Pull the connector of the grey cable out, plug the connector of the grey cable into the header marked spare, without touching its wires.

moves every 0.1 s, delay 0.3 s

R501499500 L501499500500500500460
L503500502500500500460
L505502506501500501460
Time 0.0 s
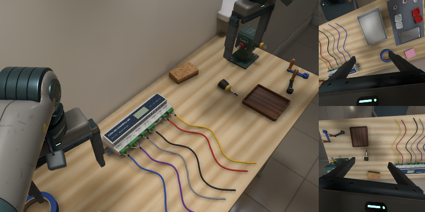C549 R568641432500600500420500440128e652584429 L455642319500600500420500440128e461586235

L509506514501499502460
L514511523502498502460
L520517534503497503471
R502500500 L526522544504496503500
L530525552505495504500e497496544
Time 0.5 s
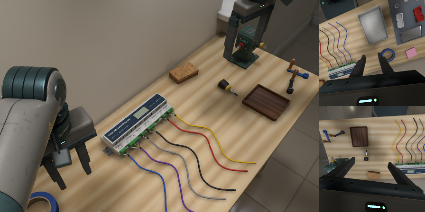C549 R567641432500600500420500440128e652584429 L457644323499600501420500440037e460586238

L532527555506495504500e499495550
L532528556506495505500
L532528556506495505500
L531528556506495505500
L531528556506495505500
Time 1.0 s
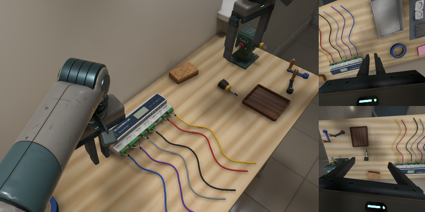C549 R568641432500600500420500440128e652584429 L468655344493600507425499434019e460585255

R501499499 L531528555506495504500e509505560
L531528555506495504500
L530531553506495504500
L529537550506496504500
L523540540504497503500
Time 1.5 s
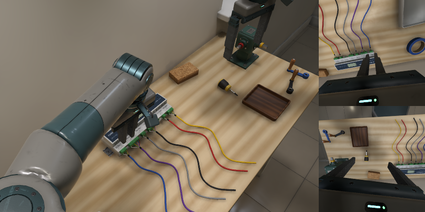C549 R568641432500600500420500440128e652584429 L481667368485598513430499429019e462586280

L516541527
L508534515
L504526506
L502515502
L501508500
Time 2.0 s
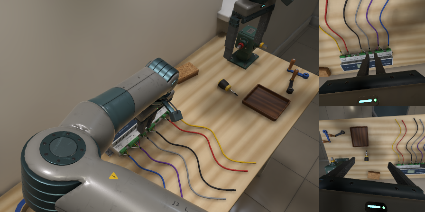C549 R568641433500600500420500440128e652584429 L490683384481597516433499426019e467594299

hold
L500501500
hold
hold
hold
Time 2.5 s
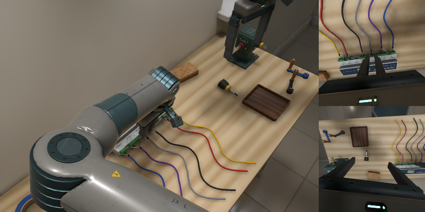C549 R568641432500600500420500440128e652584429 L490688385481597517433500426019e467597300

hold
hold
L501499498e501498501
L501498497
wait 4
L500501500
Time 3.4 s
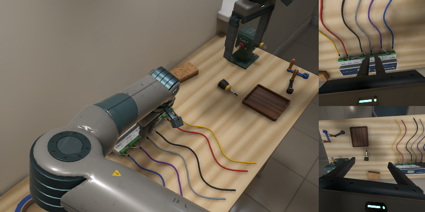C549 R568641432500600500420500440128e652584429 L490688384481597517433500426019e467596300

L500504500501500500500
L501509500
L501512499
L501514499
L500514499
L500512499
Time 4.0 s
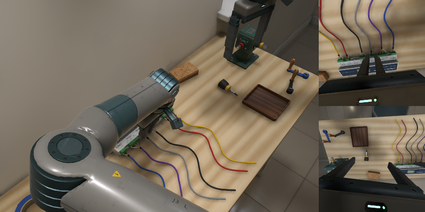C549 R568641432500600500420500440128e652584429 L490690385481597518433500426019e467598300

L500509499
L501505499
hold
hold
hold
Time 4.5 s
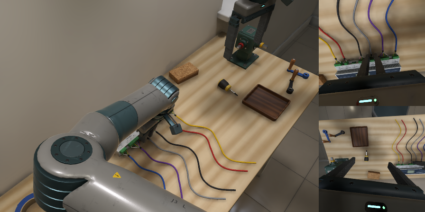C549 R568641432500600500420500440128e652584429 L490695385481597518433500426019e467601301

L500499499500500501481
hold
hold
hold
hold
hold
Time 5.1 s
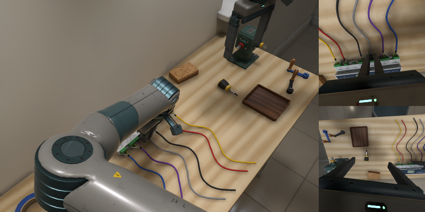C549 R568641432500600500420500440128e652584429 L490695385480596518433500426015e467601301

L501499498
L503499497
L504499495
L506499494
L508498492
L509498491
L510497491
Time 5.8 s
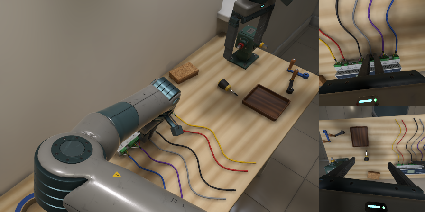C549 R568641433500600500420500440128e652584429 L490696384480596518433500426015e467601301

L506495494
L505490496
L504484499501500500500
L510481506
L516483515501500501500
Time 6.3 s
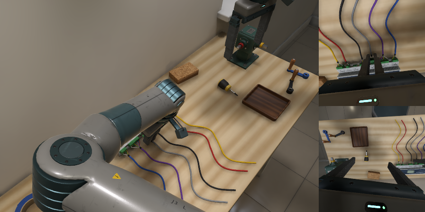C549 R568641432500600500420500440128e652584429 L493694382480596518433500426015e467600300

L523488523501500501500e516493529
L526495528
L527502528501500501500
L525507526502500501500
L517513518
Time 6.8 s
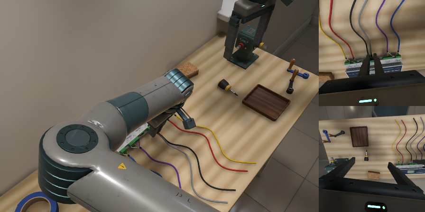C549 R568641432500600500420500440128e652584429 L500688388479596519433500426015e471596307

L508517510
L502516503
L498512501
hold
L498502501
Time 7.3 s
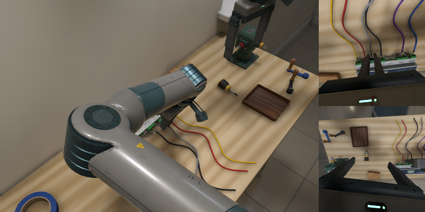C549 R568641432500600500420500440128e652584429 L506694396478596520433501426015e476600316

hold
hold
hold
L499499500500500501500
L498499501
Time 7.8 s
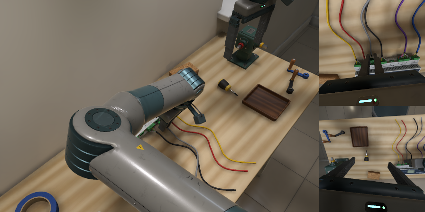C549 R568641432500600500420500440128e652584429 L505696396478595520433501426015e476601316

L497499502
L497498502
L497499502
L497499502
hold
hold
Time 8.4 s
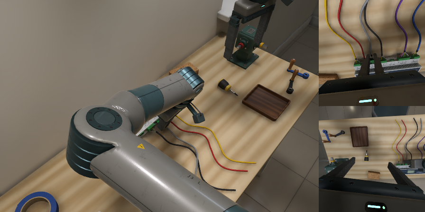C549 R568641432500600500420500440128e652584429 L504696397478595520433500426015e476601316

hold
L497499501
L496499503
hold
L495500503
L495500504
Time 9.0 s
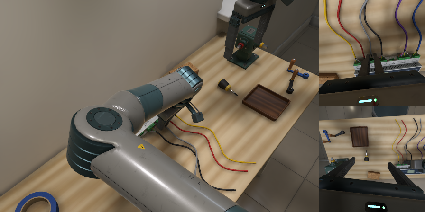C549 R568641432500600500420500440128e652584429 L504696398478596520433500426015e476602316

hold
hold
L495500503
L495500504
hold
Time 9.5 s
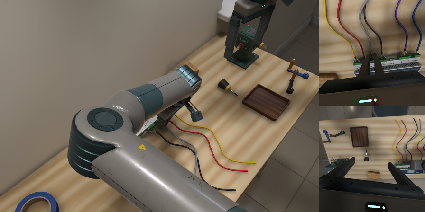C549 R568641432500600500420500440128e652584429 L503696398478596519433500426015e476602317

L495500504
L496500502
hold
hold
hold
L498500501
